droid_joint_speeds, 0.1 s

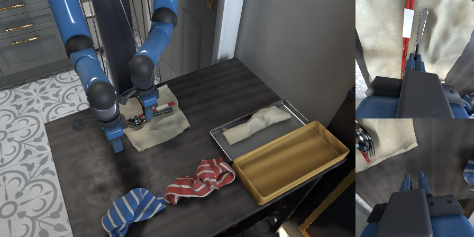R joints 1 20 86 0 -106 -92, 556 -228 65, 0 0 -100, 100 0 0, 21. L joints -38 19 81 0 -100 128, 450 -76 27, 0 0 -100, 100 0 0, 5. Torso joints 650. Base. Camera 1104 -284 790, -58 30 -76, 46 89 -1

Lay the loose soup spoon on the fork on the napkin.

[0.00, 0.00, 0.00, 0.00, 0.00, 0.00, 0.78, 0.00, 0.01, -0.02, 0.00, 0.01, 0.02, 0.78, 0.000, 0.000, 0.000, 0.00]
